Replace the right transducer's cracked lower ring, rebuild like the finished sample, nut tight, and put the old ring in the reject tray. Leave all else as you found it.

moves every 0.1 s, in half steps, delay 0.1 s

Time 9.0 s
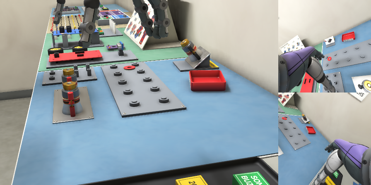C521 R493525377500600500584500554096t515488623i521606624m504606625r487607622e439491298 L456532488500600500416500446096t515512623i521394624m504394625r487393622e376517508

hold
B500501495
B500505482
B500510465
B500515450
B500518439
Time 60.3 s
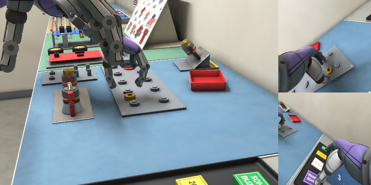C521 R478525344500600500597500523096t515488623i521606624m504606625r487607622e400491288 L489564442500600500402500478046t515484624i524422625m506422625r490460566e418506496

L406456460e480480511
L403460458e490496509
L409476463e500508504
L426506470e505506498
L450534479
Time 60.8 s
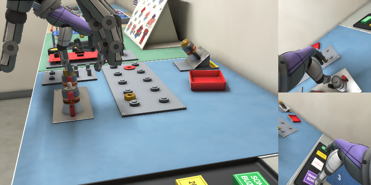C521 R478525344500600500597500523096t515488623i521606624m504606625r487607622e400491288 L465552433501600500402501478046t515484624i524422625m506422625r490460566e413501498

L477550488
L494550498
L500542500
L500524500
hold
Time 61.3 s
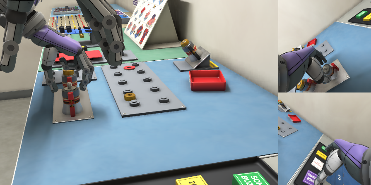C521 R478525344500600500597500523096t515488623i521606624m504606625r487607622e400491288 L459563430500600500402500478046t515484624i524422625m506422625r490460566e416506498

L500502500
hold
hold
Lt500494500i500505500m500505500
Lt500489500i500511500m500511500
Lt500488500i500512500m500511500
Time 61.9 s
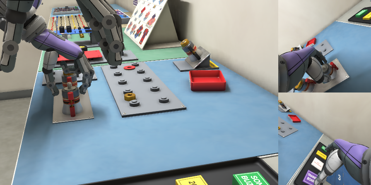C521 R478525344500600500597500523096t515488623i521606624m504606625r487607622e400491288 L459564430500600500402500478040t515481624i524425625m506425625r490460566e417507498

Lt500499500i500501500m501500500
Lt501494499i499500499m500500499r500500498
Lt501489497i499503498m500503498r500500497
L500494500t501488497i499505499r500500497
L500478500t501487497i500508499m500508498r500500497
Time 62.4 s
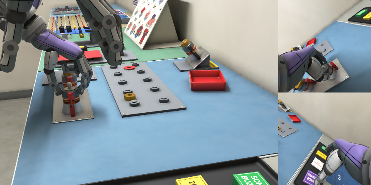C521 R478525344500600500597500523096t515488623i521606624m504606625r487607622e400491288 L459564430500600500402500478032t515476624i523429625m506429625r490460563e417507498

L500464500r500500497
L500456500i499509498r500500497
L512450503i499508498r500500497e487472499
L528446510r500499497
L555464519
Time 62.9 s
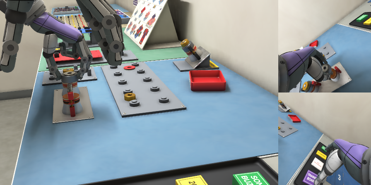C521 R478525344500600500597500523096t515488623i521606624m504606625r487607622e400491288 L460553430500600500402500478031t515476624i524430625m507430625r490459559e415502498

L581498528
L601522534i499507499r500499499e516528498
L606530537e520530493
L604530536e523526486
L604530536r500499499e528530481
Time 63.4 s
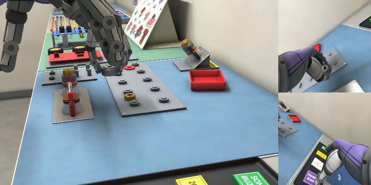C521 R478525344500600500597500523096t515488623i521606624m504606625r487607622e400491288 L484555439499600500402499478031t515476624i524430626m507430625r490458557e417506497

L604532538e529532478
L602534535e533528468
L580542528
L546554515
L519556506
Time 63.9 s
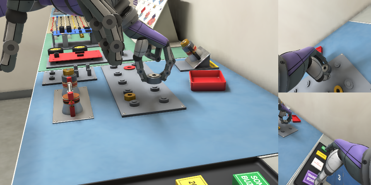C521 R478525344500600500597500523096t515488623i521606624m504606625r487607622e400490288 L508565448499600500402499478031t515476624i524430626m507430625r490457556e425513490

L504542500
L501524498
L499510497
hold
hold
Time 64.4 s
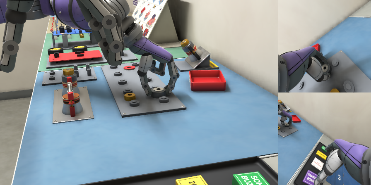C521 R478525344500600500597500523096t515488623i521606624m504606625r487607622e400491288 L509573448500600500402500478031t515476624i524430626m507430625r490457556e426519490

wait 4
Lt501493499i499504499m500503499
Lt500499500i500501500m500501500
Lt500501500i500499500m500499500
Lt500501500i500498500m500498500
L500502500t500502500i500498500m500498500
Lt500502500i500497500m500497500
Lt500506500i500494500m500495500r500502504
Lr500501505
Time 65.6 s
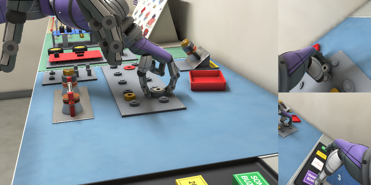C521 R478525344500600500597500523096t515488623i521606624m504606625r487607622e400491288 L509573448500600500402500478038t515479624i524426626m507426625r490457556e426519490

Lr500501505
Lr500501506
hold
Lr500501504
L500492500
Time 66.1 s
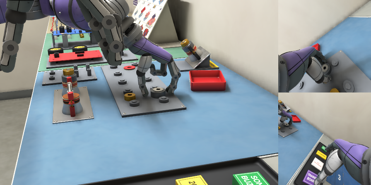C521 R478525344500600500597500523096t515488623i521606624m504606625r487607622e400491288 L509573448500600500402500478047t515484624i524422626m507423625r490459565e426519490

L500478500
L500468500
L500468500
L501476503
L502488501
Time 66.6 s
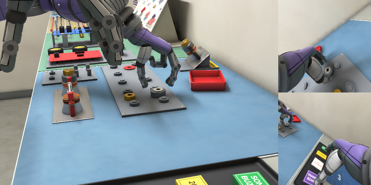C521 R478525344500600500597500523096t515488623i521606624m504606625r487607622e400491288 L509567448500600500402500478047t515484624i524422626m507423625r490460566e426517490

hold
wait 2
Lt500501500i500499500
Lt500507501i498492501m499509497
Lt500516501i495482501m498526480
Lt500523499i494477498m499532460
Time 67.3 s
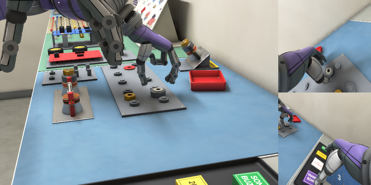C521 R478525344500600500597500523096t515488623i521606624m504606625r487607622e400491288 L510566448500600500402500478051t515489625i523416627m506429623r490460566e426516490

Lt500520498i493483497m501520461
Li496491497m501506473
hold
Lm500501494
Lt500501500
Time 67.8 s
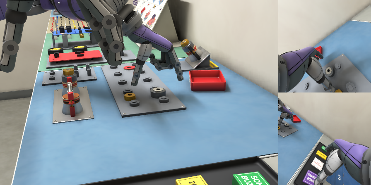C521 R478525344500600500597500523096t515488623i521606624m504606625r487607622e400491288 L510566448500600500402500478071t515511623i516395624m506456576r490460566e426516490

L494496498t500492501i499511502
L483488493500504500500t500486501i499516500e490486509
L466480483500508500500i500516495e486478513
L439478470500516500500t500491501i500513488
L420478459500522500500i501512485
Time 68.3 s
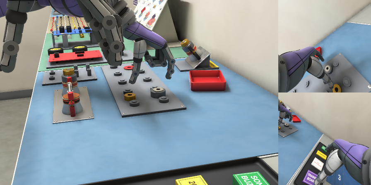C521 R478525344500600500597500523096t515488623i521606624m504606625r487607622e400491288 L504563445500600500402500483048t515498627i515413621m506457574r490460566e424514491

L410478455500524500500t500499497i501510489
L407478454500524500500t501495493i502510495e471480527
L409478454499524502500t500490485i501509499e473478521
L407478454499524502500t501489484i501505500e478482517
L410480455499522502500t500490489i500504500e482484512
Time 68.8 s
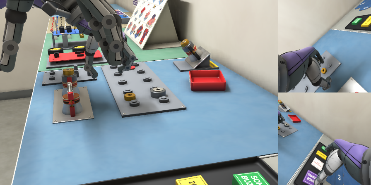C521 R478525344500600500597500523096t515488623i521606624m504606625r487607622e400491288 L480557433501600500400501505029t516487614i517431608m506457574r490460566e417509499

L418482458499522502500t501491495e484480506
L432488465499520502500t501490498e489488506
L448496474501516503500t500500499i500503499
L471510486i500500499
L488518493t500499500
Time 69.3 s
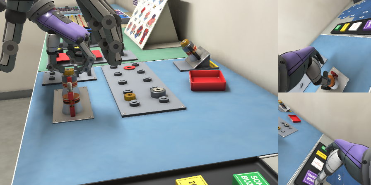C521 R478525344500600500597500523096t515488623i521606624m504606625r487607622e400491288 L462554424500600500402500522017t517477606i517434608m506457574r490460566e413506501

L497512497i500499500
Lt501496500
L500500500t500499500i500502500
Lt500497499i500505499m500500498r500500498
Lt500499500i500501500m501500500r499500500
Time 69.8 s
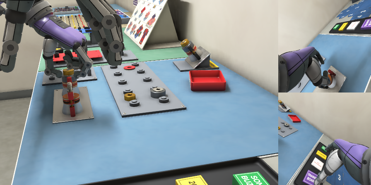C521 R478525344500600500597500523096t515488623i521606624m504606625r487607622e400491288 L461556423500600500402500522014t517475606i517434607m506457574r490460566e414506501

Li500498500m500500501r500500501
Lt500500501r500500501
hold
hold
L500518500
L500536500
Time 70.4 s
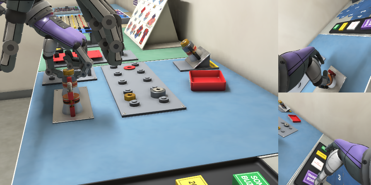C521 R478525344500600500597500523096t515488623i521606624m504606625r487607622e400491288 L461556423500600500402500522013t517473607i518433607m506457574r490460566e414506501

L500546500
L500546500498500499500
L500542500
L500530500e503508499
L500516500e501498498
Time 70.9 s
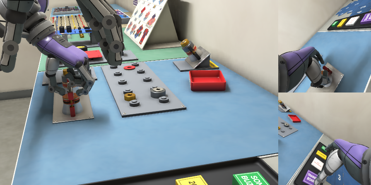C521 R478525344500600500597500523096t515488623i521606624m504606625r487607622e400491288 L461567423500600500402500522013t517473607i518433607m506457574r490460566e415513502

Le500500500
hold
hold
Lt501497499i500502500
Lt501495499i500505500
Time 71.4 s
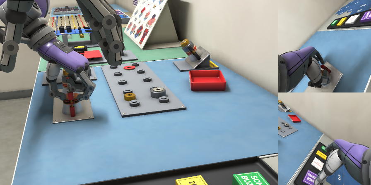C521 R478525344500600500597500523096t515488623i521606624m504606625r487607622e400491288 L461569423500600500402500522013t517473607i518433607m506457574r490460566e416513501

hold
Lt500497500i500505500
Li501505500
Lt500499500i501505500
Lt500498500i501505500
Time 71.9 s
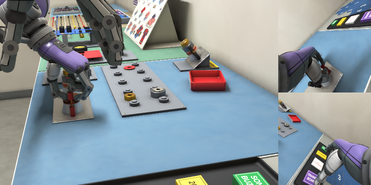C521 R478525344500600500597500523096t515488623i521606624m504606625r487607622e400491288 L461569423500600500402500522004t518468606i518440608m506457574r490460566e416513501

Lt500497500i500505500
Lt500499500i500503500
Lt501494497i501506496m500500499r500500499
Lt502487492i503513491m500500497r500500497
Lt502482489i504517488
Lm500500497r500500497
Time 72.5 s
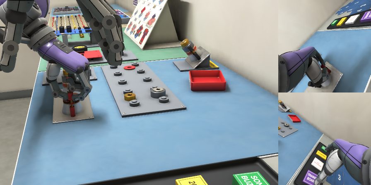C521 R478525344500600500597500523096t515488623i521606624m504606625r487607622e400491288 L461569423500600500402500522000t518465605i519444607m506457572r490459565e416513501

Lt502481490i504517489m500500497r500500497
Lm500500497
Lm500500497r500500497
hold
L499494502i504518488m500500497r500499497
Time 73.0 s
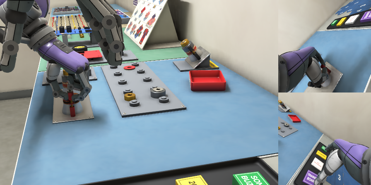C521 R478525344500600500597500523096t515488623i521606624m504606625r487607622e400491288 L461569423500600500402500522000t518464606i519444608m506457567r490459561e416513501

L499490502t502486492i503514491m500500497
L500486500t502487492m500500497r500499497
L500482500t502485491i504516489m500499498
L500476500t502483489i504518487r500499498
L500474500t502482488m500498499
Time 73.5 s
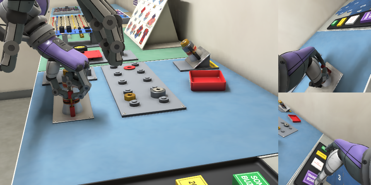C521 R478525344500600500597500523096t515488623i521606624m504606625r487607622e400491288 L461568423500600500402500522000t518464606i519444608m506456563r490457557e415512501

L500464500
L499468502
L499484502
L500502500
L500508500t503485492i504517488r500500499
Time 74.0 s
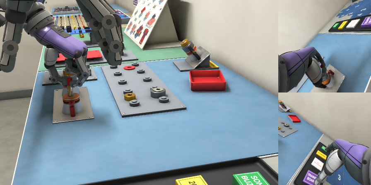C521 R478525344500600500597500523096t515488623i521606624m504606625r487607622e400491288 L461561423500600500402500521000t517463605i519444608m506455563r490457556e414509502

Lt502489495i503513492m500500499
Lt501494498i502509495
L500496500i502508495
L500480500t501494498
L500462504t501494498i500507496m500500501
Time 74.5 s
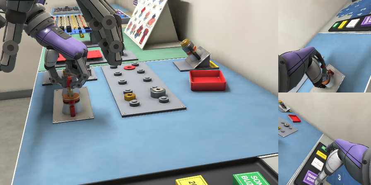C521 R478525344500600500597500523096t515488623i521606624m504606625r487607622e400491288 L461561423500600500402500522001t517465606i520444608m506455562r490457555e414510502

L498448521t501495498i500506496
L494446539e461476525
L491464568
L487482592i501505497
L485498602t501495498
